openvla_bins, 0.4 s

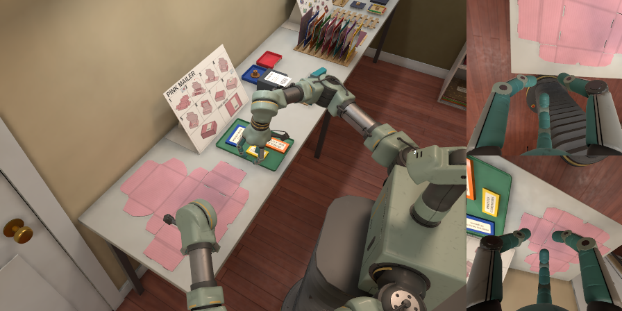R 66 0 1205, -12 65 75, -59 56 -57, 38, tips 0 -34 147, 20 12 147, -20 12 147. L -94 255 997, -4 46 88, -10 -88 46, 37, tips 0 34 147, 20 -12 147, -20 -11 147. Base. Camera 1105, 0 -66 -75

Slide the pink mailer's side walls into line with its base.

111 126 144 127 131 139 15 128 141 128 123 124 128 133 124 128 106 125 142 139 111 110 20 128 116 127 125 129 128 131 130 128 128 128 128
